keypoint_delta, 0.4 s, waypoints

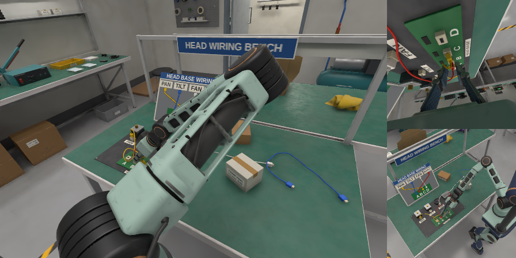R -281 547 616, -58 74 34, -50 0 -87, 24. Base. Camera 1408, -4 56 83, 100 8 0

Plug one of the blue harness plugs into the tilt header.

R591390475540528486536528489 B500500500
